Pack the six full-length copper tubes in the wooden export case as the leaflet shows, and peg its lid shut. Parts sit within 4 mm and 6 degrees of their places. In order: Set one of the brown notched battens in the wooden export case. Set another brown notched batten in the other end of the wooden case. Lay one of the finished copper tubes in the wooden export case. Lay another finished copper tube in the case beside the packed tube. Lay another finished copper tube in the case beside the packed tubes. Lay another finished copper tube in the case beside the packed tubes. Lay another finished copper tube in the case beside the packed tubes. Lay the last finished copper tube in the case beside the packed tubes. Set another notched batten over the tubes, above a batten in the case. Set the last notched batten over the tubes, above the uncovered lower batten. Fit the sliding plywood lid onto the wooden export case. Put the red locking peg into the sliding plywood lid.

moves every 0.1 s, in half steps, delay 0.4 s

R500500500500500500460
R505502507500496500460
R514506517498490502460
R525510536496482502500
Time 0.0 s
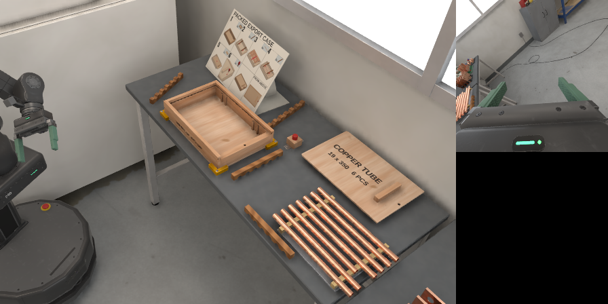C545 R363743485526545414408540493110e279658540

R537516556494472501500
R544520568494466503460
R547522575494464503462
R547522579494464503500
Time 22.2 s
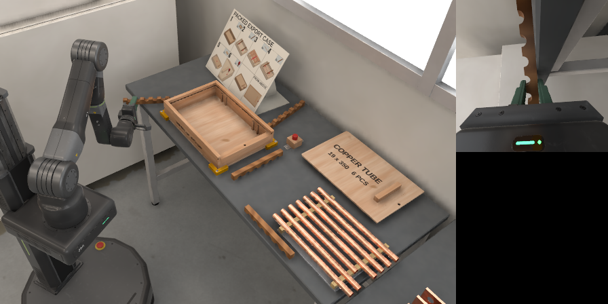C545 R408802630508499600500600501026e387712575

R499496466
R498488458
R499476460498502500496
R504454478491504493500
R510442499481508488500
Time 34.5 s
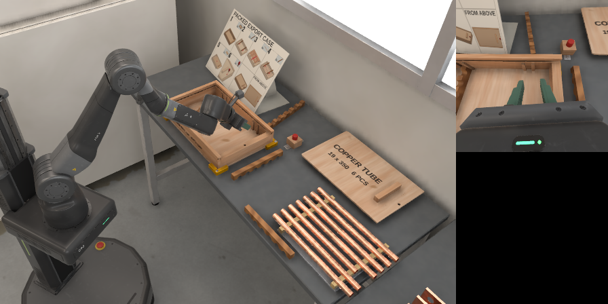C545 R525782567550573545567500426034e433682508

R505496486
R500496496500500500500
hold
hold
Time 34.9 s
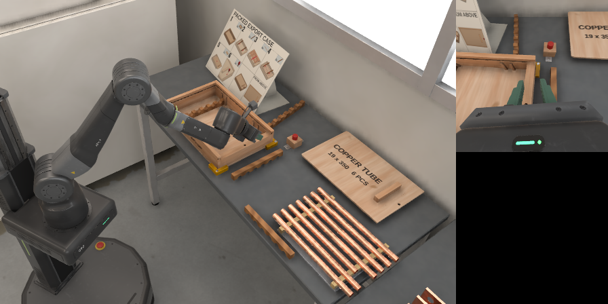C545 R536781552549572549571500430034e438684499

hold
hold
R496498500
R494498501
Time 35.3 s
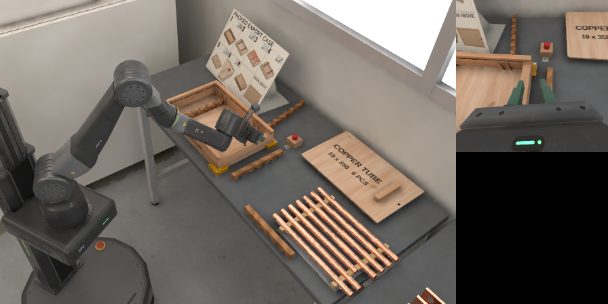C545 R536781552549572549571500430034e439684499

hold
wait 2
B500503500
B501511500
B501524500
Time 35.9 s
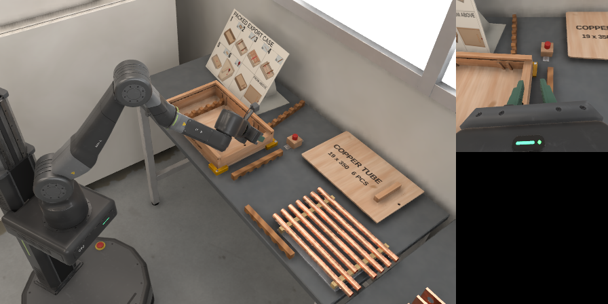C545 R536781552549572549571500430034e438684499

B502536500
R500500504 B502546500
B503554500
B503560500
B503564500
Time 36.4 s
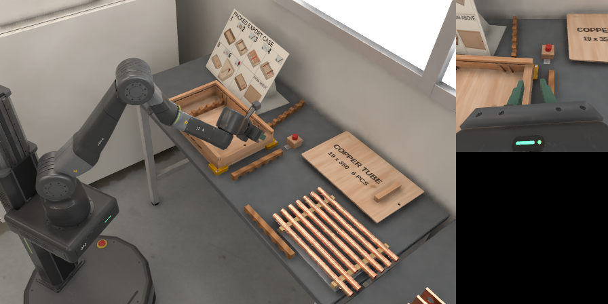C545 R539780557549572550571500430034e443684507

B503564500
B503562500
B503558500
B503551499
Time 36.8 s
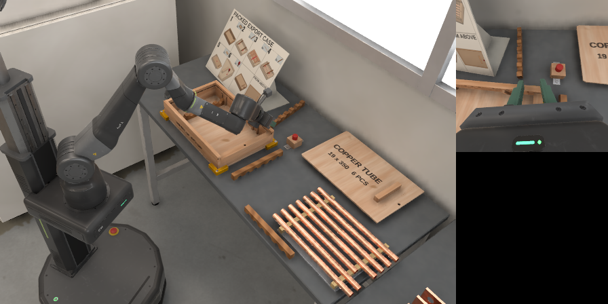C545 R550781576549572549571500430034e452684523

B502542499
B501531500
B501519500
hold
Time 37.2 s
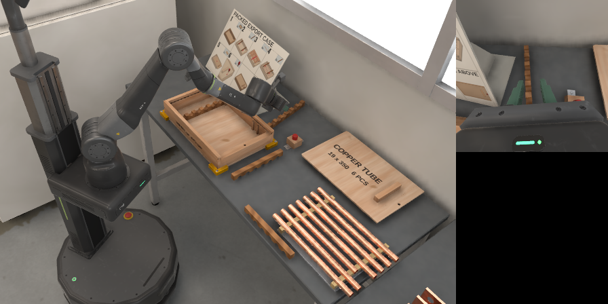C545 R564781599549572549571500430034e466684546

hold
hold
hold
hold
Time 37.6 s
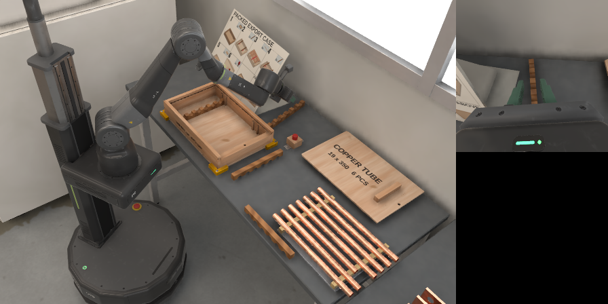C545 R571781611549572549571500429034e473684558

hold
hold
R500514502
R503532506
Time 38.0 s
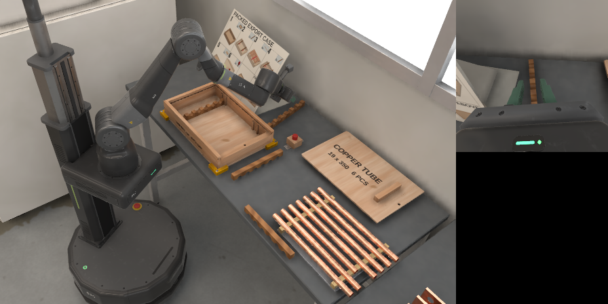C545 R571781611549572549571500429034e473684558

R505550510
R507556511
R509552513500500498500
R511540513
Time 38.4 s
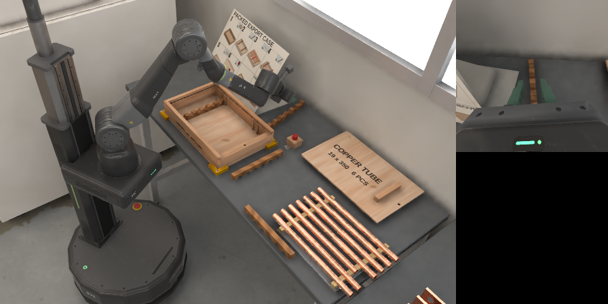C545 R571783611549572549571500429034e474685559

R511532513
R511530513
R511526513
R509518511
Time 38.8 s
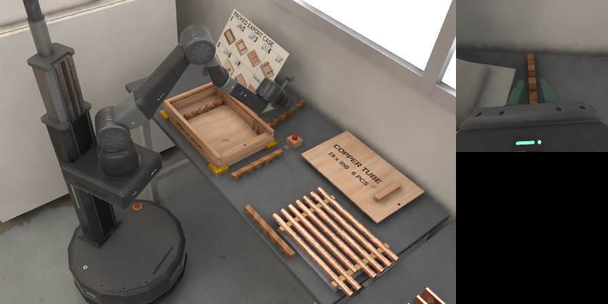C545 R574795614549572550571500430034e480691563

R503510506
hold
hold
R498498498500500500466
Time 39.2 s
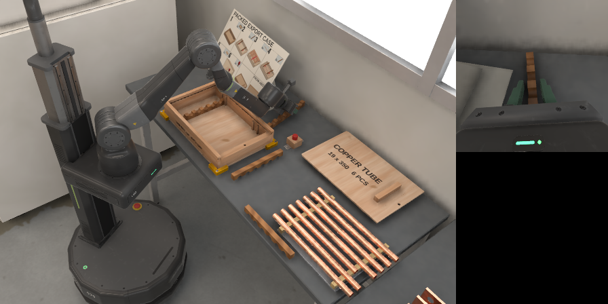C545 R577801617549572549571500430034e484697566

hold
hold
hold
hold
hold
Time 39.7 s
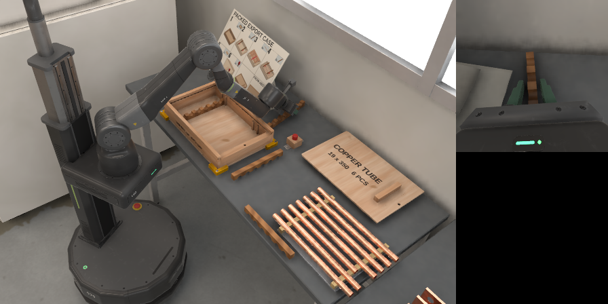C545 R577802618549572549571500430034e485698567

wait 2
R496480500
R496458500
R498426498
R498404500
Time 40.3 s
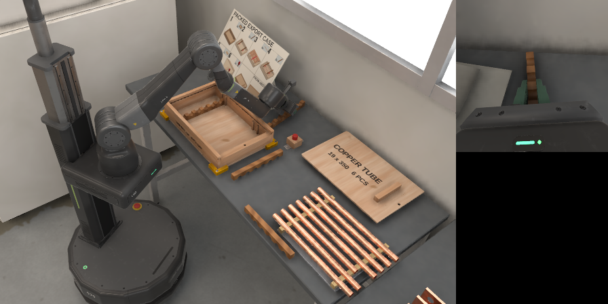C545 R577802618549572549571500430018e485698567

R496392500
R496390498
R489394491
R475404482500500500500
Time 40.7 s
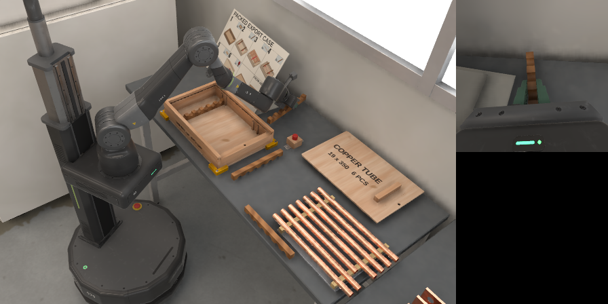C545 R577791618549572549571500429018e482694564

R451440464500504500500
R428482444498506502500
R417510435498506502500
R415522435498506502500
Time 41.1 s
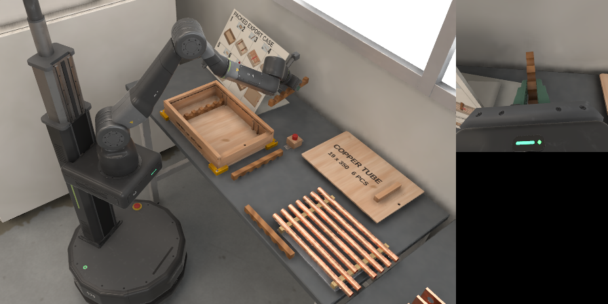C545 R575766616549572549571500429018e470681558

R415526435498508502500
R415526435498508502500
R415528435498506502500
R415528435498506502500
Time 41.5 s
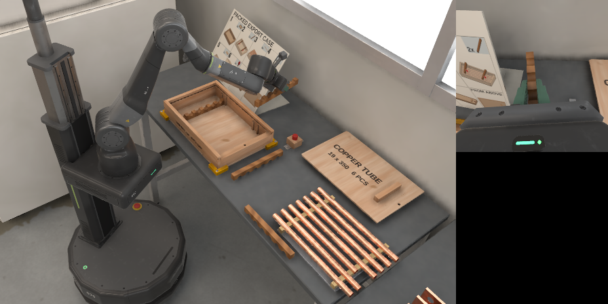C545 R561765605551573547568500427018e460674554

R415528433498508502500
R415528433498508504500
R421528437498506502500
R428524444498506502500
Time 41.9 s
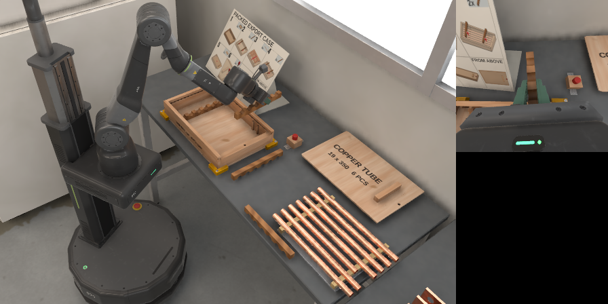C545 R543771591552574543564500423018e448667550

R447518460
R466512473498504502500
R485508487
hold
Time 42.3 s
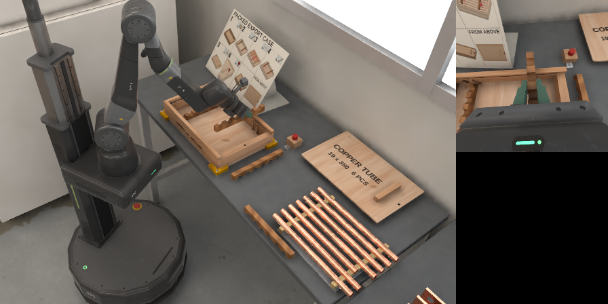C545 R525777577553575540560500420018e438663548

hold
hold
hold
hold
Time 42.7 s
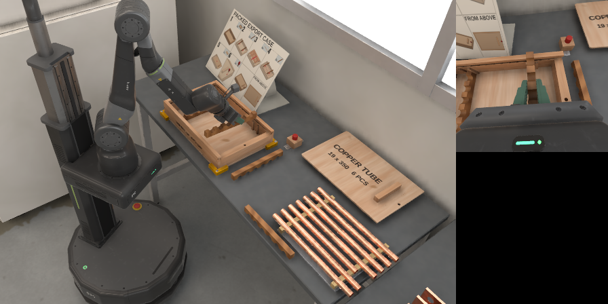C545 R519779572553575538558500419018e434662546

hold
R500500500
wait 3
R500506498
R502514496
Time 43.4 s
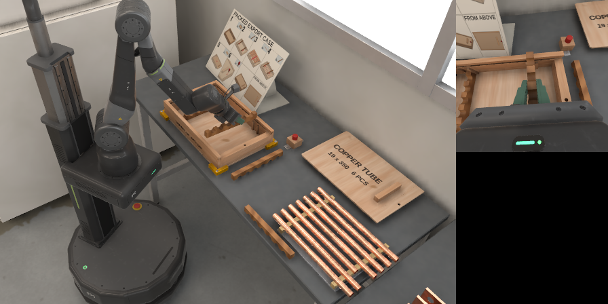C545 R519779573553576538558500419018e435662547

R502518498
R500518500
R502512502
R504508504500500498500
R504506502502500496500
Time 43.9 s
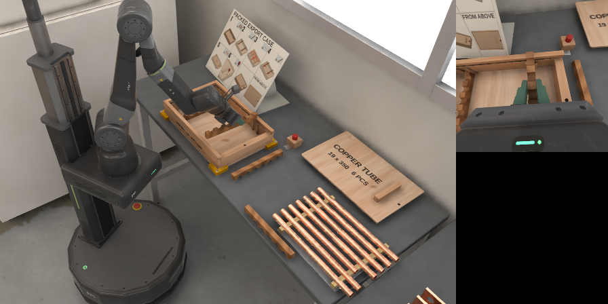C545 R520781572553575538558500419018e438663547

R500506500505500492500
R498506498505500492500
R498508498
R498516498
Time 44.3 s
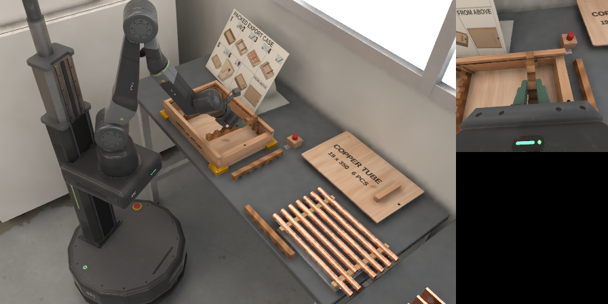C545 R521784573554575538558500419018e440664549

R498526500
R498534500
R498538498
R498538498
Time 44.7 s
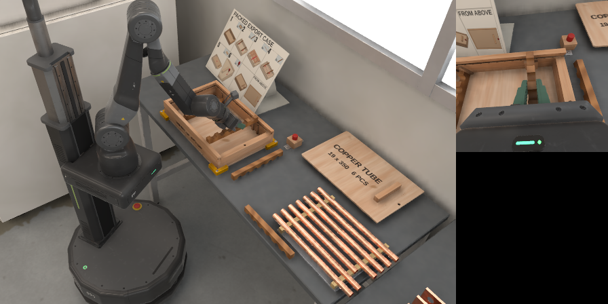C545 R521786573557572540558499419018e442665550

R500536498
R500530500
R498520500500500500513
R498510498
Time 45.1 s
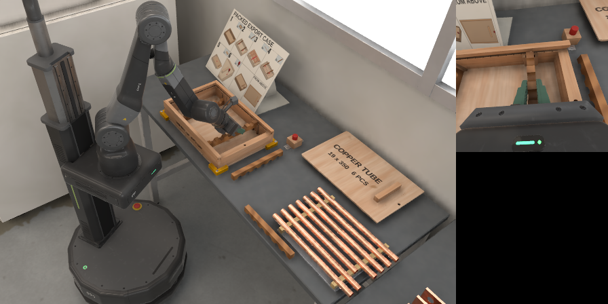C545 R521793573557572540558500419018e449668553

hold
hold
hold
hold
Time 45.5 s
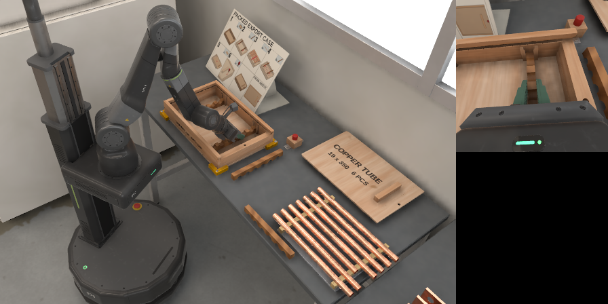C545 R521799573557572540558500419018e456672555

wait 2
R498484500
R498466498
R503444486500504498500
R511434469500510498493
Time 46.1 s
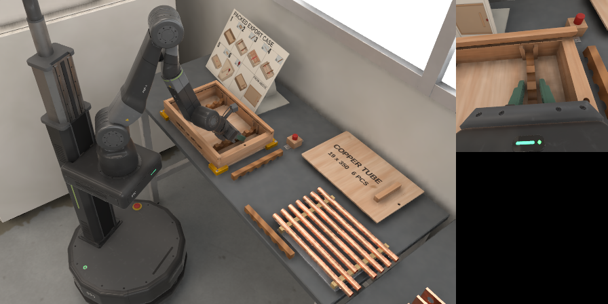C545 R521800573557572540558500419031e457672555

R525444440502520500500
R537462415502530500500
R542480401500534500500
R540490399500534502500
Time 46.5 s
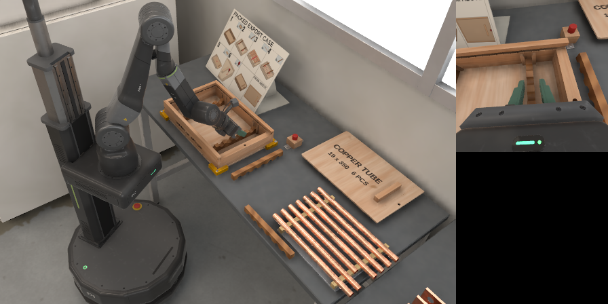C545 R522791571558572539556499417031e450668553

R541498397500534504500
R541500395502536504500
R539502395502536504500
R539504397500534504500
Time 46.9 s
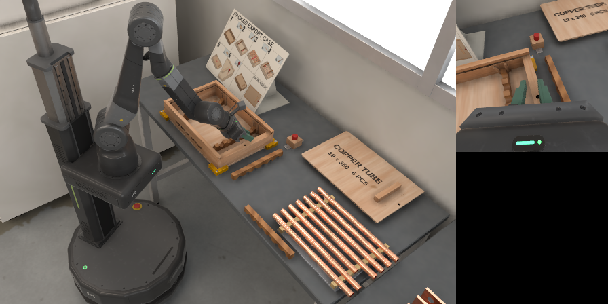C545 R530784550565572524535501406024e444665544

R539504397500534504500
R539502397500536504500
R539502397500536504500
R538502401500534502500
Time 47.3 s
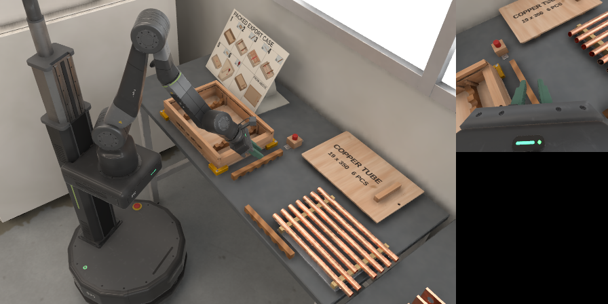C545 R539785527567574508510502400024e449667538

R529500420498528502500
R521500446498520502500
R516498455498516502500
R516498455500516500500
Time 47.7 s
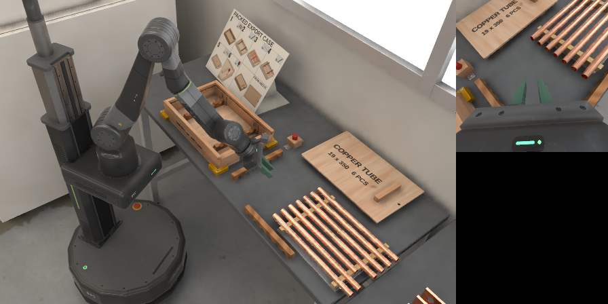C545 R547786508565576493487503401024e454670533

R516496457500516500500e512510475
R513498459498516500500e511510467
R511500461498516500500e510512473
R513500463498514498500e513512487
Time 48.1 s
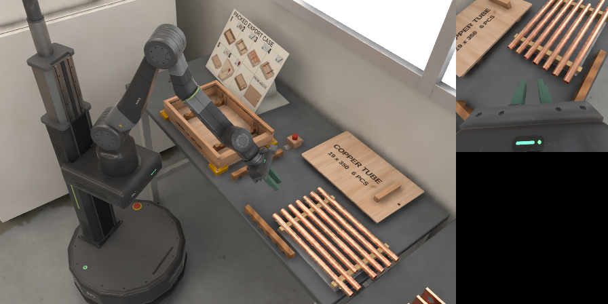C545 R551786496562576483472502404024e459673530

R513498463498514498500e517512493
R516500449498520500500
R526500426496528498500
R531504412494532498500
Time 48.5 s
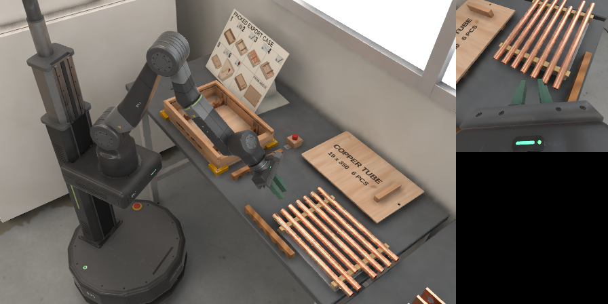C545 R555787486560576474459501409024e462676524

R532500406492534495500
R532498408493536493500
R530500408493536491500
R527502412491534491500
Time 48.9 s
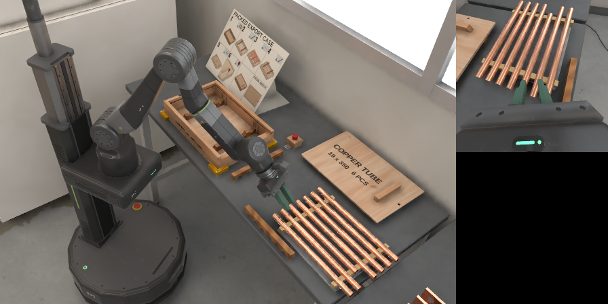C545 R560788471554575462443499418024e468682521

R527500416491530491500
R520498431493524491500
R512498457495516494500
R506496478496510496500
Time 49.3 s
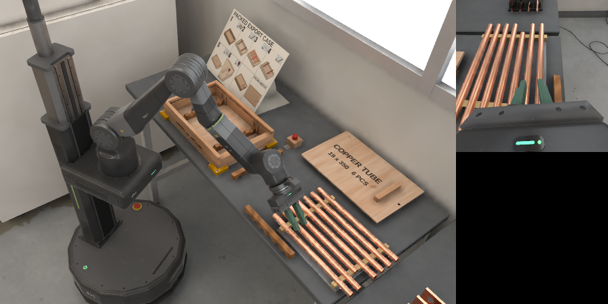C545 R567788451546570445423499436024e476691514

hold
hold
hold
R498500500
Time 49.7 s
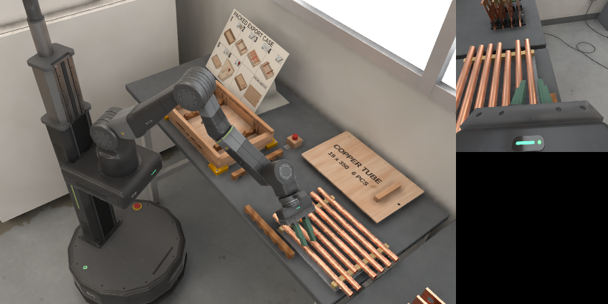C545 R570788440541566437416500446024e480696511

hold
R502506498500496502500
R506514497500492502500
R509524493502492500500
R509528491502492500500
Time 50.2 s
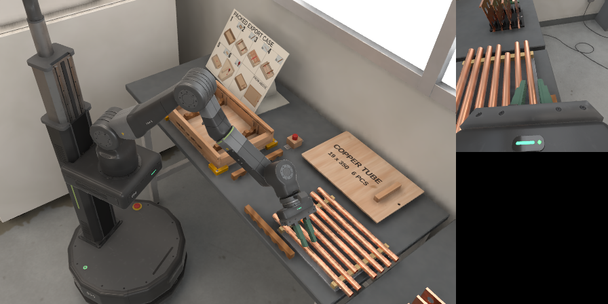C545 R570788440541565436415500447024e481697510

R507530491
R507528493
R504524494
R502518496
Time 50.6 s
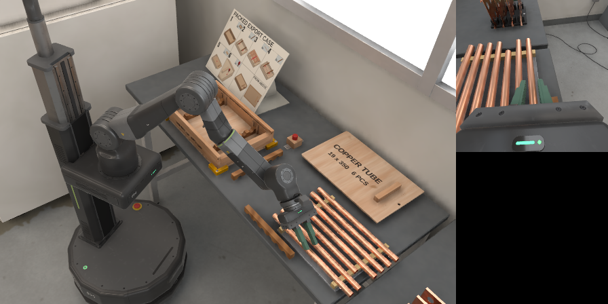C545 R572792439543566438418500443024e482699509

R500508498
hold
hold
R498498502500498500476
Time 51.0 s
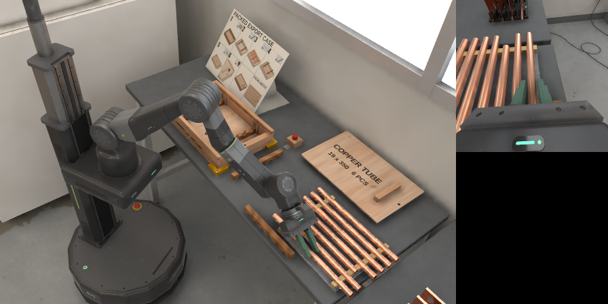C545 R574798437544566439419500442024e485704506

hold
hold
hold
hold
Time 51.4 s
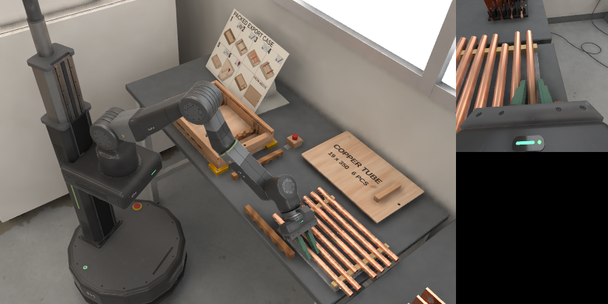C545 R574800437544566439419500442024e485704505

hold
hold
hold
hold
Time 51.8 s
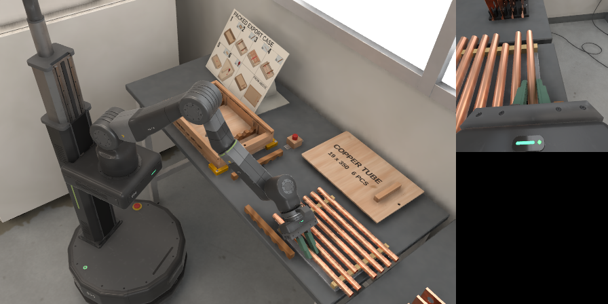C545 R574800437544566439419500441019e485704505

hold
R498498502
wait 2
R498482502
R498464506
R490446525
R480440551502502498500
R470450576502502496500
R464470591502500494500
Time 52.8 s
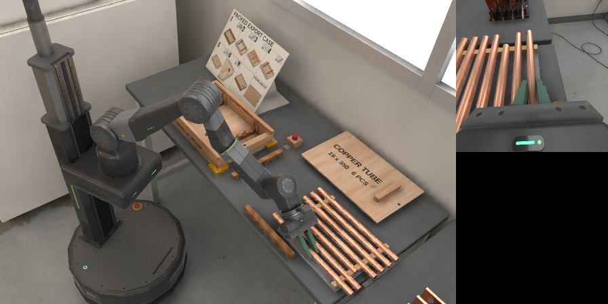C545 R574797437544566439419500441019e485704506

R464486599502500494500
R464492601504500494500
R463494603504500494500
R461496603504500494500
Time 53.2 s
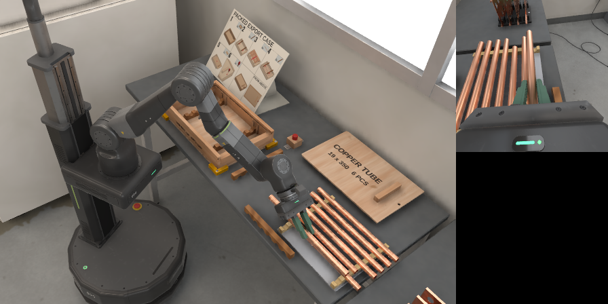C545 R569787449545566440419502442019e479693513

R462496601504500496500
R462496601504500496500
R462496601504500494500
R462496601504500494500
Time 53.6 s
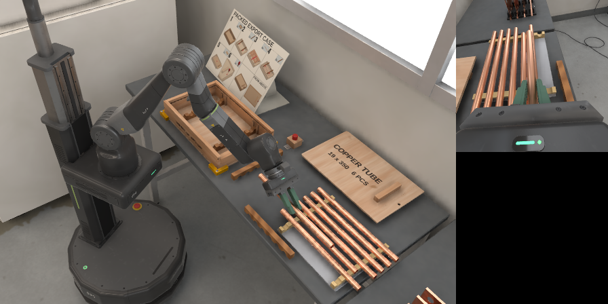C545 R562785471548565441419507442019e472684522

R464496601504500494500
R463496603504500494500
R462496601504500496500
R462494601504500496500
